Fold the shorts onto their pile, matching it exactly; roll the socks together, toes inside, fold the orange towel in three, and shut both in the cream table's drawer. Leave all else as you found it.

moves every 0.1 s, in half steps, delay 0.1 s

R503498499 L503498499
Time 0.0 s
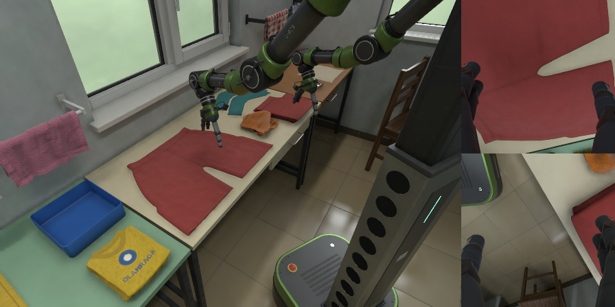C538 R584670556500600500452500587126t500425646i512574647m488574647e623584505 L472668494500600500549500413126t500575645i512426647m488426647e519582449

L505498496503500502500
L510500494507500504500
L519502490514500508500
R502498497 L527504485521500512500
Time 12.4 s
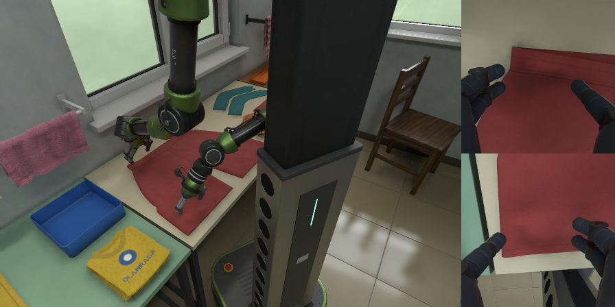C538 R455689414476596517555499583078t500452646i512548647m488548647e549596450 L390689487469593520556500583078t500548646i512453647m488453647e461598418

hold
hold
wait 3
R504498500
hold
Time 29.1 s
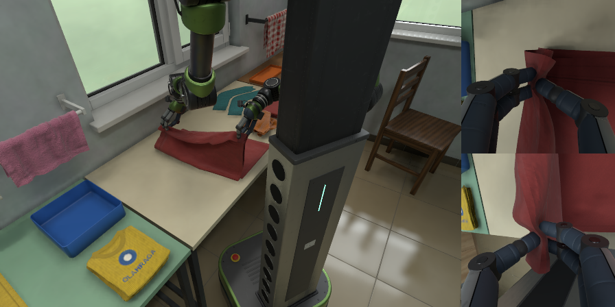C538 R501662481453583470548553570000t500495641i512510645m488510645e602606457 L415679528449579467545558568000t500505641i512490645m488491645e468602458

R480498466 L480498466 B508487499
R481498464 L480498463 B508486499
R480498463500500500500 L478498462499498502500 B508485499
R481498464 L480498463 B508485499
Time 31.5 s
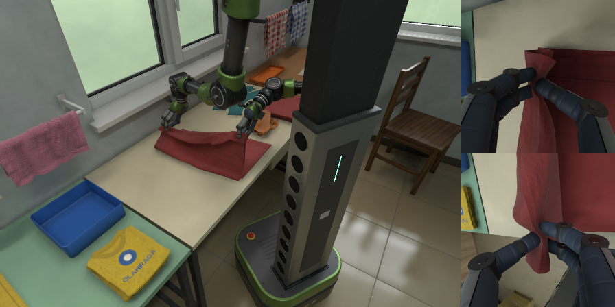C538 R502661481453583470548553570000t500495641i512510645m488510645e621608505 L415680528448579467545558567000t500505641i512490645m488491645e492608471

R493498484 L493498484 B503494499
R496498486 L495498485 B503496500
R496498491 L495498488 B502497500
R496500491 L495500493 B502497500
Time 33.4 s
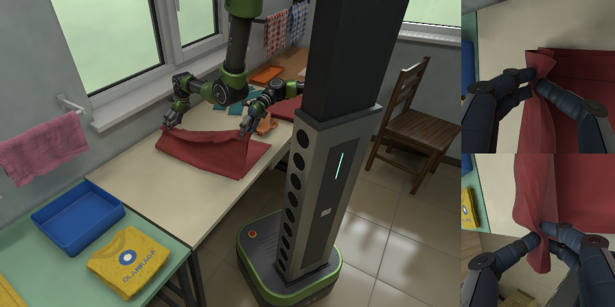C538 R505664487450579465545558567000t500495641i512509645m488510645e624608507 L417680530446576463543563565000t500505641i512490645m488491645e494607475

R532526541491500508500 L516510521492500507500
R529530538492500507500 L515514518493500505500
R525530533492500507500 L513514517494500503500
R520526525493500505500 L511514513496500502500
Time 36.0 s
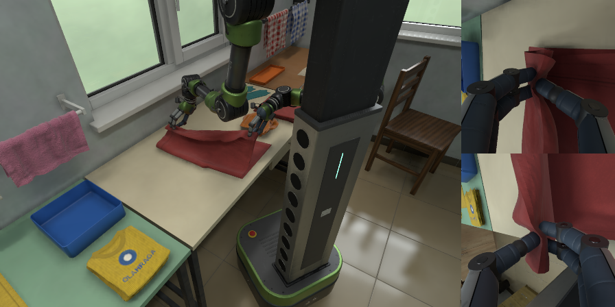C538 R513672499444571457541568561000t500495641i512509645m488510645e628625499 L421685537442569457540570559000t500505641i512490645m488491645e494626479

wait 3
R505504503499500502500 L502500501499500502500
R508510507 L503504502
R511516513496500502500 L506508506498500503500
R513522517495500504500 L507512508496500502500
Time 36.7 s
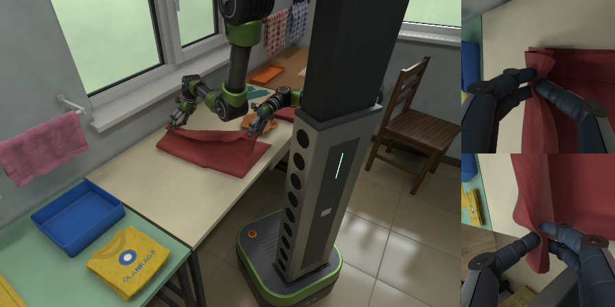C538 R514673500444571457540569560000t500495641i512509645m488510645e628625499 L421685537442569457539570559000t500505641i512490645m488491645e494625479

R514528520495500504500 L508514509495500504500
R516532521495500504500 L507516511495500504500
R516536521494500503500 L508518509
R517538519494498503500 L508520509496500502500
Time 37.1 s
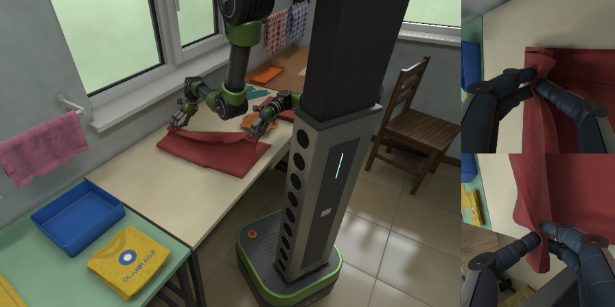C538 R516678503442568455539571558000t500495641i512509645m488510645e626625498 L422687539440566455538573557000t500505641i512490645m488491645e494625481

R513538517495500504500 L507520508496500502500
R512538516496500502500 L507520508496500502500
R511540513496500502500 L506520506496500502500
R512542511496500502500 L507520504
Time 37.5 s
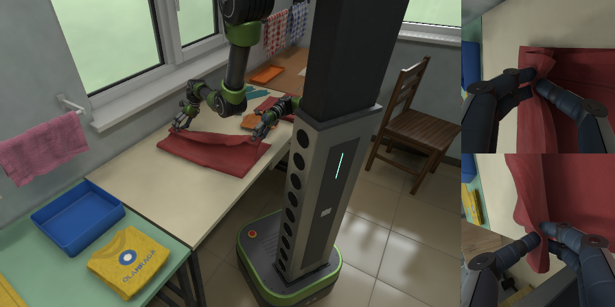C538 R518685507441565452537574556000t500495641i512509645m488510645e622626498 L424691541439564453536575555000t500505641i512490645m488491645e493624484

R509542508 L505522503
R508542507499500502500 L503522502499500502500
R507540504 L502520501
R504536505 L502518501
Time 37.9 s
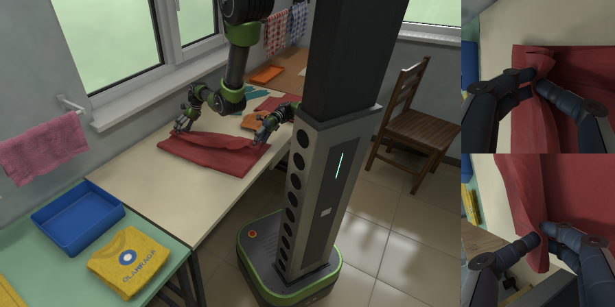C538 R520693509440563451536576554000t500495641i512509645m488510645e617627500 L424696541439563452535576554000t500505641i512490645m488491645e492623486

R503528502500500500500 L502514501
R503522499 L502510501
L501504498
hold
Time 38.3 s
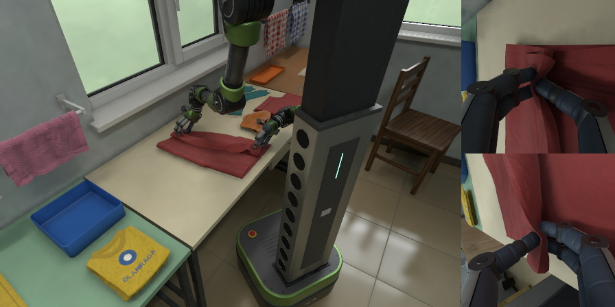C538 R520698509440563451536576554000t500495641i512509645m488510645e615627502 L424699542439563452535576554000t500505641i512490645m488491645e492623487

R501500498
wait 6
Rt500513494i500487494m500486494 Lt500487494i500515494m500513494
Rt500511495i500489495m500488495 Lt500489495i500513494m500511495
R503500499497500501500t500509496i500490496m500490496 L502498501497500501500t500491496i500512495m500510496
R503498499t500502499i500495498m500495498 Lt500498500i500506498m500505499
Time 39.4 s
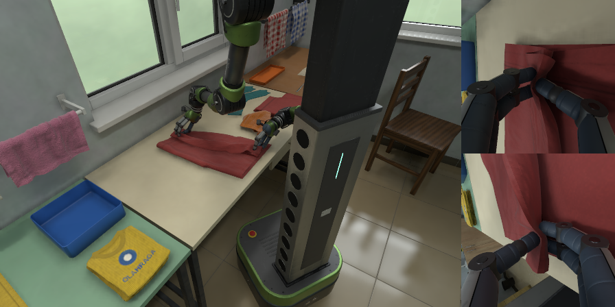C538 R520699509440563451536576554000t500495641i512509645m488510645e615627502 L424699542439563452535576554000t500505641i512490646m488491645e492623487

R502498501t500492503i500504501m500503501 L502496501t500508503i500497500m500496501
R502496501t500489504i500507501m500506501 L502496501t500512504i500494501m500494501
Rt500485504i500510501m500510501 L502496501t500515504i500491501m500490501
R503496502t500490502m500508501 L503496502
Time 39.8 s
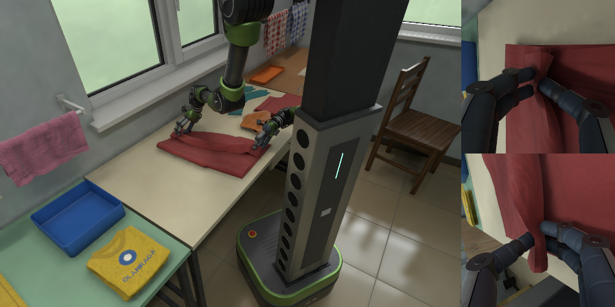C538 R520699509440562450535577553006t500489644i512512646m488512646e615628502 L425698542438562451535577553007t500512644i512487646m488488646e492623488

R503496502t500493501i500506501m500507501 L503496502t500507500i500494500m500493500
R503496502t500497500m500503500 L503494502t500503500
R504496505t500496500i500505500m500504500 L505494503t500503500i500496500m500495500
R506494506 L506494506m500497500
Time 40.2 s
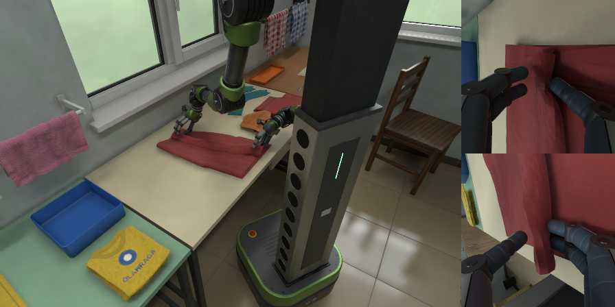C538 R520698510440562450535577553025t500478646i512520647m488521647e615627502 L425698543438562451535577553026t500523646i512480647m488480646e492623488

R508494509t500495500i500505500m500505500 L508494509t500504500i500495500m500495500
R513492514 L511492513
R516490521t500495500i500505500m500505500 L517492519t500505500i500494500m500495500
R518488524 L518492524i500496500
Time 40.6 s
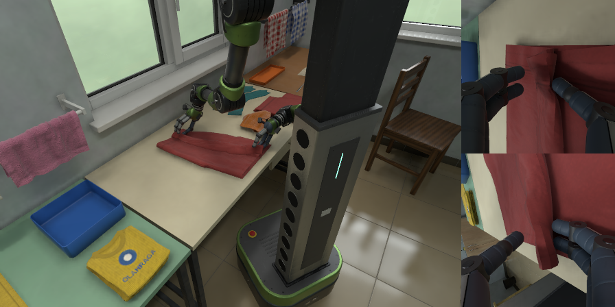C538 R522697512440562450535577553035t500473646i512525647m488525647e615627501 L426697544438562451535577553034t500526646i512475647m488475646e492622489

R521486528t500495500i500505500m500505500 L521490528t500505500i500495500m500495500
R522484531 L522488531
R520482530504500498500t500495500i500505500m500505500 L522484531504500498500t500505500i500495500m500495500
R518480529510500494500t500497500 L523482529507500495500
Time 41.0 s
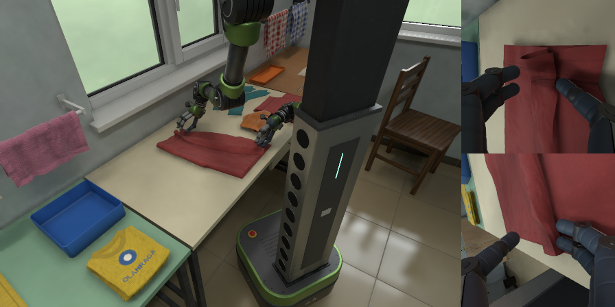C538 R525695517439562450535577553044t500468646i512530647m488530647e614627500 L430695550438562451535577553044t500531646i512470647m488470646e492621492

R519474527517500491500t500496500i500505500m500505500 L521476528514500492500t500505500i500495500m500496500
R520468525521500487500m500503500 L523470529518500489500m500497500
R520464525522500485500t500496500i500504500m500504500 L523466529518500489500t500504500i500496500m500496500
R518462524520500486500 L523464529516500488500
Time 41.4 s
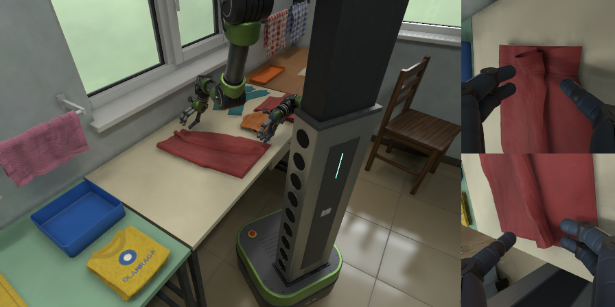C538 R529691523443569456539570559053t500464646i512534647m488535647e616627496 L433692555441568456538571558053t500536646i512465647m488466646e493621492

R517464523517500487500t500497500i500503500m500503500 L519466527515500490500t500502500i500497500m500497500
R512470519515500490500 L513472521511500493500
R507480511 L509480512507500495500
R505490503
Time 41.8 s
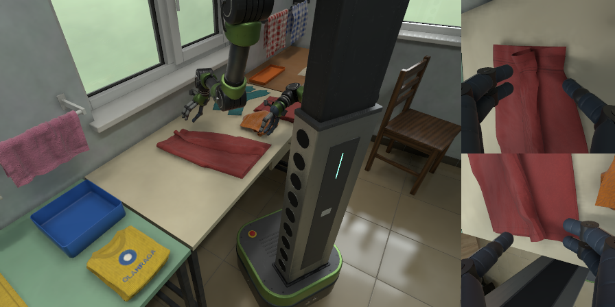C538 R532684527449578464545559567059t500461646i512537647m488537647e618626493 L437686561446575463543563565059t500538646i512462647m488463646e494622491

hold
hold
hold
R493498496504500498500 L503500495504500498500
R485498494508500493500 L503498490507500495500
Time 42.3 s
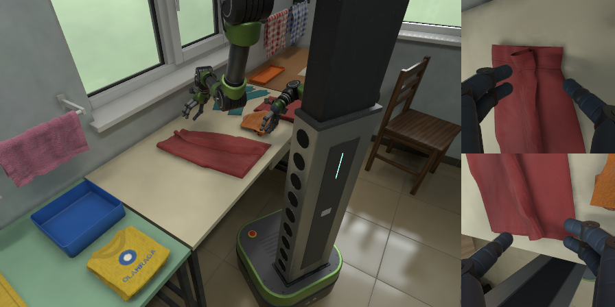C538 R533683528450579466545558568060t500461646i512538647m488538647e618626492 L438685561447576464543562566059t500538646i512462647m488462646e494622491

R478498490513498489500 L504498481514500492500
R470500488516498488500 L504496477519500488500
R465500485518498485500 L505498471522500485500
R462502483522500482500 L505498468525500484500
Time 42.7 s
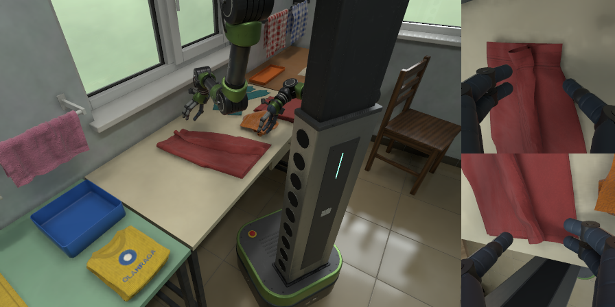C538 R528683526456585472548549573060t500461646i512538647m488538647e620626495 L438685559451582471547553571059t500538646i512462647m488462646e495625483

R462502483523500481500 L503500467526500483500
R462502483523500481500 L505500468526500483500
R462502483522498482500 L504500470526500483500
R461504480522498482500 L502500469526500483500
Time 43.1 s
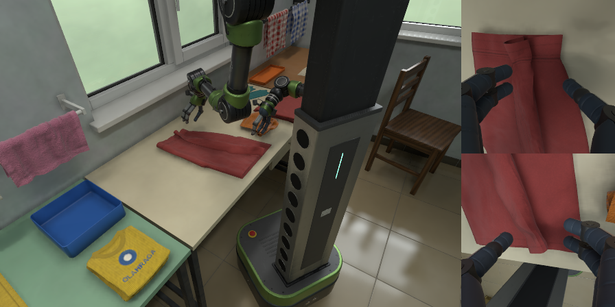C538 R522684524466592483552534578060t500461646i512538647m488538647e621626499 L439685554460590483551537577059t500538646i512462647m488462646e497626476

R464506479522500482500 L502500469526500483500
R464506479523500481500 L502500469526500483500
R466506478523500481500 L502502469526500483500
R466506478522498482500 L499502469526500483500
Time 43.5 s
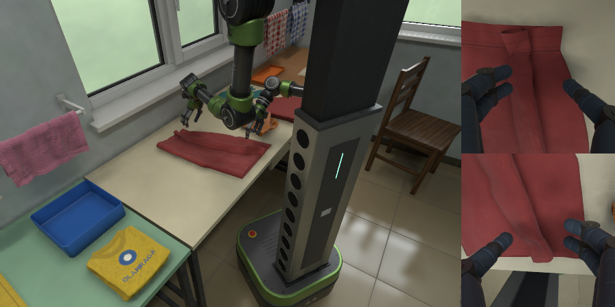C538 R515686521477597496555516582060t500461646i512538647m488538647e617627504 L440686549470595499555518582059t500539646i512462647m488462646e501628468

R469508478522498482500 L498502471525500484500
R469508478522498482500 L498504471525500484500
R469508478524500482500 L496506470526500483500
R470510476524500482500 L496508467526500483500
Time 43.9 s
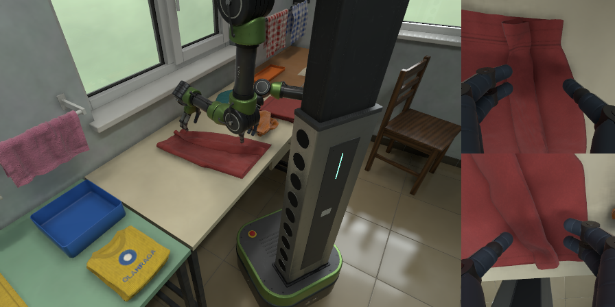C538 R509687518489599510555498583060t500461646i512538647m488538647e610628508 L439686544480597514556499583059t500539646i512462647m488462646e504628463

R469514473526500483500 L494512466526500483500
R470518471526500483500 L494516466526500483500
R472520472525500484500 L495522469526500483500
R479524476523500483500 L496526475525500484500
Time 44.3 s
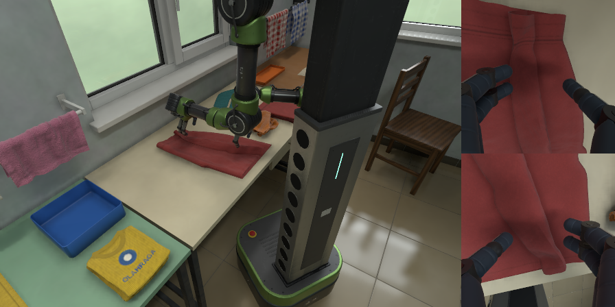C538 R503690513502596528554476581060t500461646i512538647m488538647e596628509 L438689538493594533554476581059t500539646i512462647m488462646e506628461

R487528486519500488500 L499530486519498488500
R498532496514500492500 L502532497512500491500
R506532506 L507530504506500497500
R509528508 L509526508503500499500
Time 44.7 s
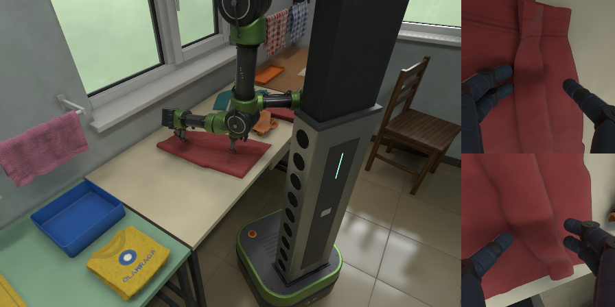C538 R501695511509592538551463578060t500461646i512538647m488538647e591627508 L438694536499591542551464578059t500539646i512462647m488462646e504628461

R508518507 L509516505
L505506503
hold
hold
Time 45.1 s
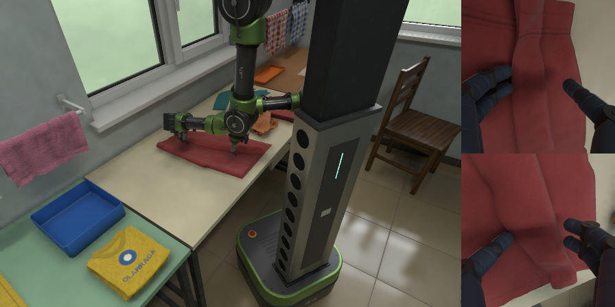C538 R501699512509592539551463577060t500461646i512538647m488538647e591627508 L439698537500590544551463577059t500539646i512462647m488462646e503628462

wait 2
R504498500 L504498500
hold
R504500500
hold
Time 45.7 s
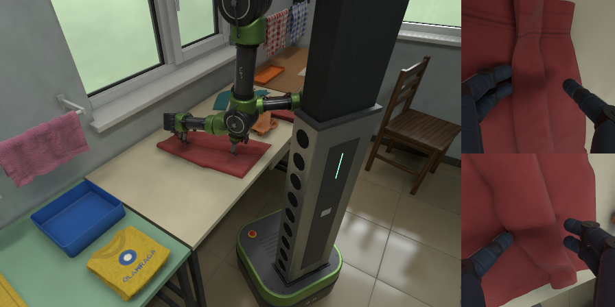C538 R502699512509592538551463577060t500461646i512538647m488538647e591627508 L439698537500590544551463577059t500539646i512462647m488462646e504628462

hold
R505498503 L505498503
R508498509 L507498508
R513498514 L511498513
R514500520 L515498518
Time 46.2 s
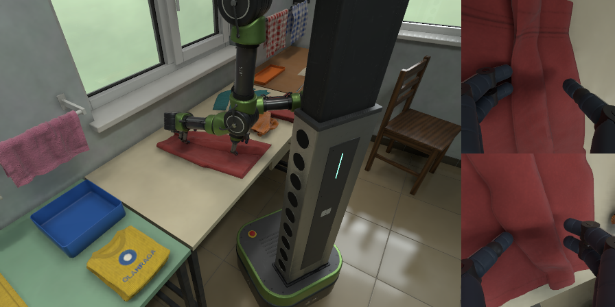C538 R502699513509592538551463577060t500461646i512538647m488538647e592627509 L440698538500590543551463577059t500539646i512462647m488462646e504628462

R517498523 L518498522
R520498525 L519498523
R522500526 L518498524
R521500528 L518498524
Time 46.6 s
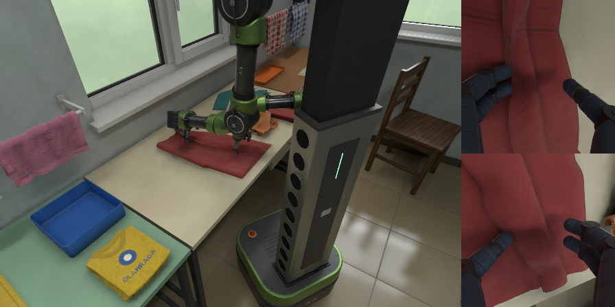C538 R505699518509592538551463577060t500461646i512538647m488538647e594628509 L442698542500590543551463577059t500539646i512462647m488462646e504628462

R521498528 L518498524
R521500528 L518498524
R522500526 L520498525
R521498528 L520498525
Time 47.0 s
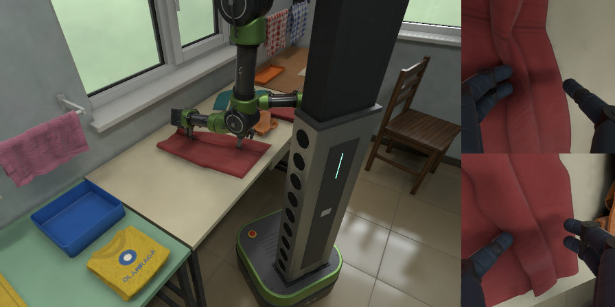C538 R509699523509592538551463577060t500461646i512538647m488538647e598628510 L445698547500590543551463577059t500539646i512462647m488462646e504628462

R521498528 L520498525
R521500528 L518498524
R520500525 L518498522
R518498522 L516498521
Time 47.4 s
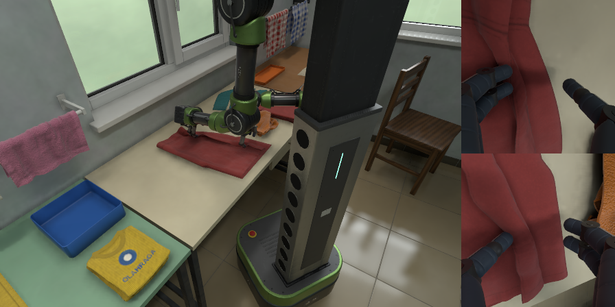C538 R512699528509592538551463577060t500461646i512538647m488538647e601628510 L449698551500590543551463577059t500539646i512462647m488462646e504628462

R515498518 L513498517
R511500513 L512498511
hold
L503500502
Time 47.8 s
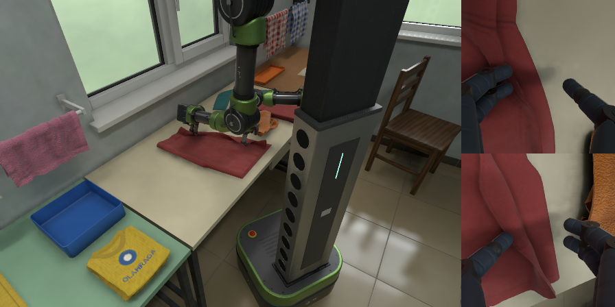C538 R514699531509592538551463577060t500461646i512538647m488538647e603628510 L451698554500590543551463577059t500539646i512462647m488462646e504628463

hold
R503498499
hold
hold
hold
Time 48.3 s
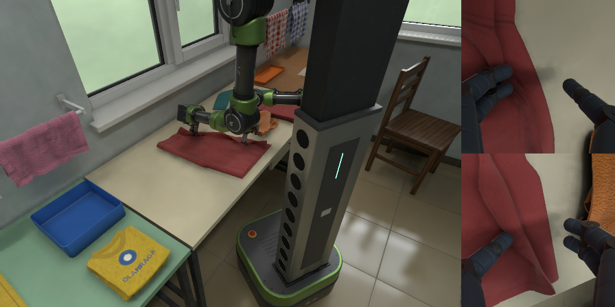C538 R515699531509592538551463577060t500461646i512538647m488538647e603628510 L451698555500590544551463577059t500539646i512462647m488462646e504628463

hold
Rt500500499
R502500501 L504498500
R504500505501500498500 L507498504
R506500510504500498500 L511500509
R509498517506500497500 L515500513
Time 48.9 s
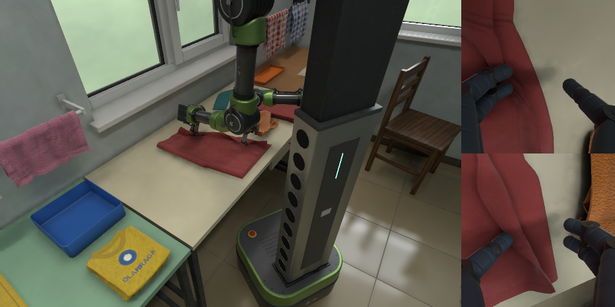C538 R515699532509592539551462577060t500461645i512538647m488538647e603628510 L451698555500590543551463577059t500539646i512462647m488462646e504628463

R511496520507500495500 L521500519
R512496523508500493500t500500501 L524498523
R513494526510500494500 L527498525
R514494531511500493500 L527496525
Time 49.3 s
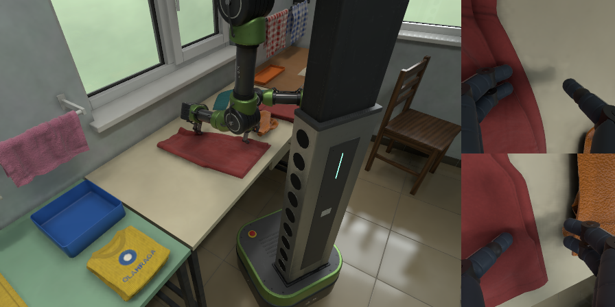C538 R517698537513589544549456575060t500461645i512538647m488538647e602628510 L455698559500590543551463577059t500539646i512462647m488462646e504628463

R514490531511500493500 L527494525
R513488530514500492500 L526490522
R510484522 L524486518499500502500
R509480517503500499500 L518484513495500504500
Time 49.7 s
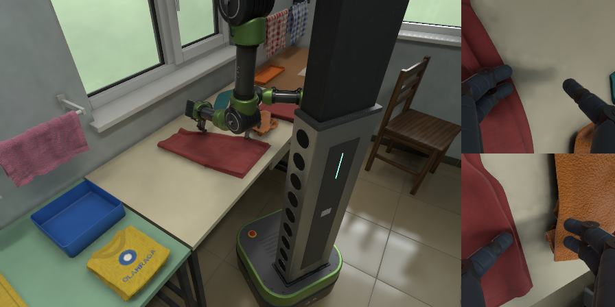C538 R519697542516585549547449572061t500460646i512538647m488538647e602628510 L459697563500590543551463577059t500539646i512462647m488462646e504628463

R508476509496500502500t500501500 L513480510492500507500
R509472508493500505500 L510476506490500506500
R509468505492500507500 L509470505489500507500
R507464504492500507500 L510466503489500507500
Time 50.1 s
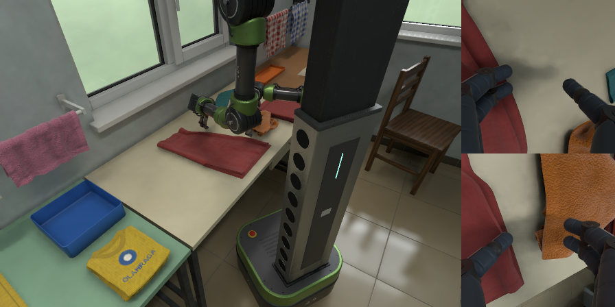C538 R520691544514587547549453573060t500461646i512538647m488538647e604628510 L462693565496593538553470579059t500539646i512462647m488462646e505628462

R506462501493500505500 L508464502489500507500
R507462500493500505500 L506464501492500507500
R507464500494500503500 L504466500493500505500
R507470500496500502500 L504472500494500503500
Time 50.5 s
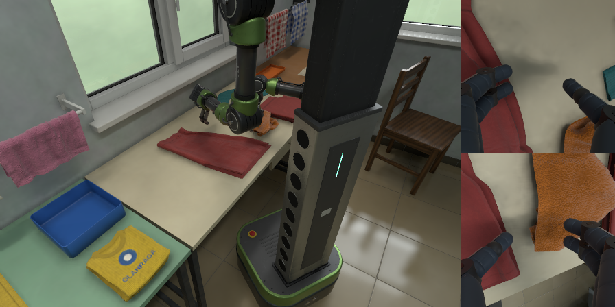C538 R521686544512590543550457575060t500461646i512538647m488538647e606628509 L462687565492594533554476581059t500539646i512462647m488462646e505628462

R504478498496500502500 L502480501496500502500
hold
L501494498
hold
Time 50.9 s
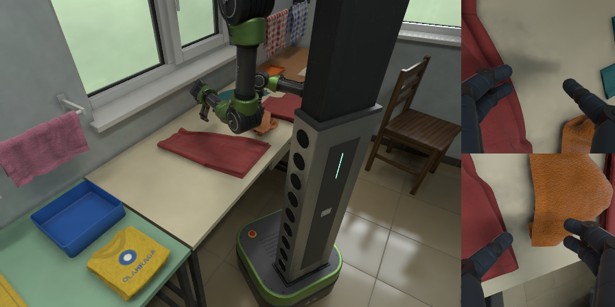C538 R522682544510591541550460576060t500461646i512538647m488538647e607628509 L463684566491595530554479582059t500539646i512462647m488462646e505628462

hold
hold
R503496499 L502496501
R503484499e500486500 L502484501e499486502
R503468499e500468500 L501466498e499468502
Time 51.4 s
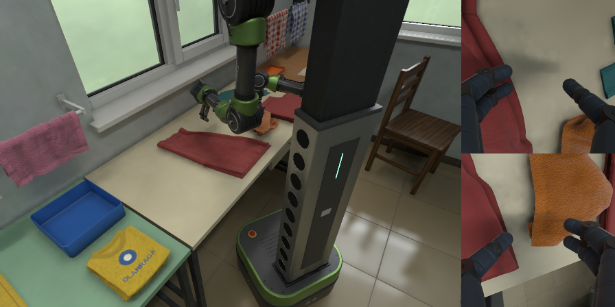C538 R522682544511591541550460576060t500461646i512538647m488538647e607628509 L463684566491595530554479582059t500539646i512462647m488462646e506628462

R500450500e497454501 L501448498e499454502
R501440498e497450501 L501438498e500450500
R501440498e497450501 L501440498e499450502
R501444498e499450502 L501444498e499450502
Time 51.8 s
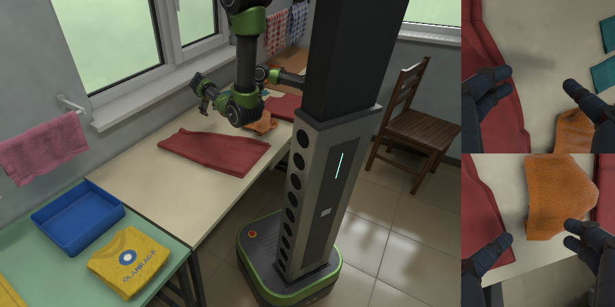C538 R522673544511591541550460576060t500461646i512538647m488538647e607621509 L463675566491595530554479581059t500539646i512462647m488462646e506621462

R501450498e500450500 L501450498e499450502
R501454498e500450500 L503454499e499450502
R503464499e500450500 L503464499e499450502
R503480499
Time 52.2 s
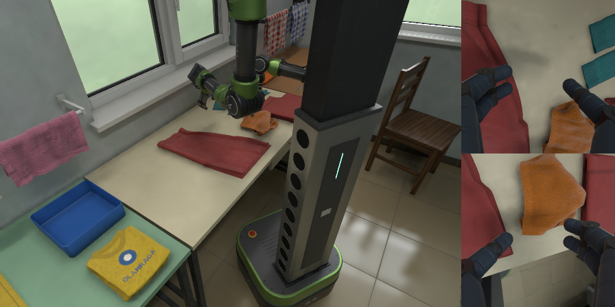C538 R521663544511591541550460576060t500461646i512538647m488538647e607610509 L463665566491595530554479581059t500539646i512462647m488462646e506610462

L501492498
hold
hold
hold
B500500501
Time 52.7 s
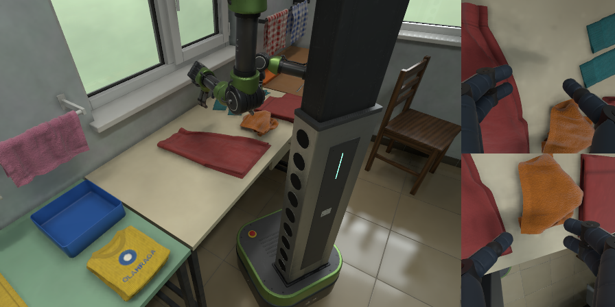C538 R522662544511591541550460576060t500461646i512538647m488538647e607608509 L463664566491595530554479581059t500539646i512462647m488462646e505608462

B500501508
B499502520
B497503535
B496504548
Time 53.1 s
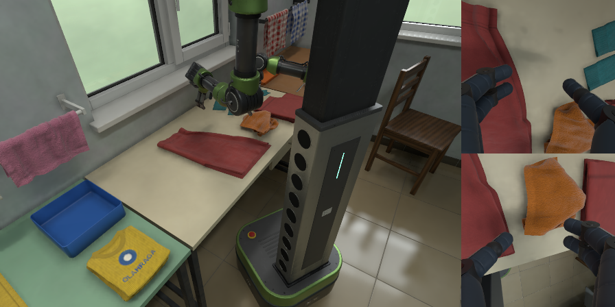C538 R518662542509591541547460578060t500461646i512538647m488538647e605608510 L458664561490595530551479584059t500539646i512462647m488462646e505608460

L500498496500500500500 B496506558
B495507565
B495507570
B495506571
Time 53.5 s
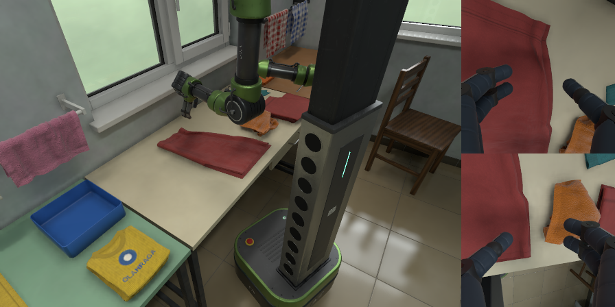C538 R504662529501591542532460586060t500461646i512538647m488538647e596608513 L442664536484595527534479592059t500539646i512462647m488462646e506608447

B495506570
B495506565
B496505557
B497504546
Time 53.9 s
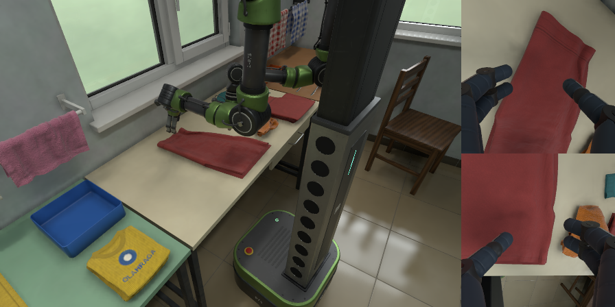C538 R490662510492591542512460591060t500461646i512538647m488538647e582608516 L428664503479595523513479597059t500539646i512462647m488462646e511608429

R502498501 B498503533
B498502519
hold
hold
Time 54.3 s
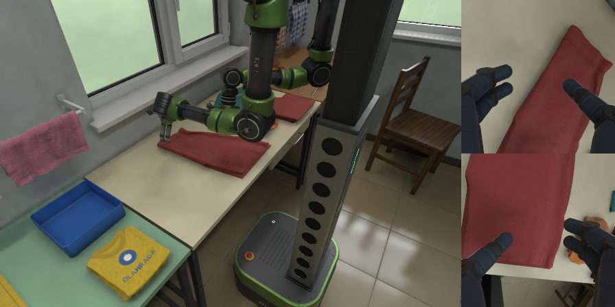C538 R486662503489591541506460591060t500461646i512538647m488538647e578608516 L425664493477595522506479598059t500539646i512462647m488462646e513608425

hold
hold
hold
hold
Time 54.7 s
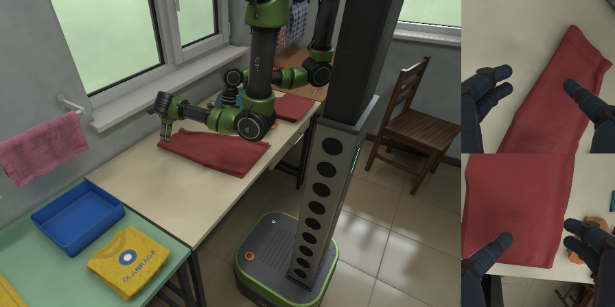C538 R487662504489591541506460591060t500461646i512538647m488538647e578608516 L425664493477595522506479598059t500539646i512462647m488462646e514608425

R503502502500498500500 L505502499499506502500t500501500
R505506507497496501500t500499500i500501500m500501500 L509506501497512501500t500502500i500499500m500499500
R506512513496492500500 L513512501495520501500
R508516518494490499500t500498500i500502500m500502500 L518516501492524502500t500502500i500498500m500498500
